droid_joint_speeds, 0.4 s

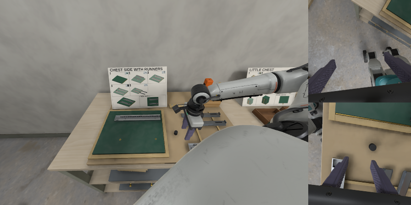R joints 34 98 -56 134 -101 70 -12, 272 -382 871, 1 0 -100, 80 -60 1, 58. L joints 120 58 -84 120 -59 108 -112, 330 240 1146, 0 0 -100, 0 -100 0, 128. Torso joints 384. Base. Head -39 41. Camera 136 -53 1361, 59 -47 -66, -63 -78 0

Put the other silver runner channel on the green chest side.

[-0.13, 0.89, -0.61, 0.24, -0.01, -0.90, -0.43, 0.55, 0.00, 0.00, 0.00, 0.00, 0.00, 0.00, 0.00, 0.00, 0.000, 0.000, 0.000, 0.000, 0.00, 0.00]
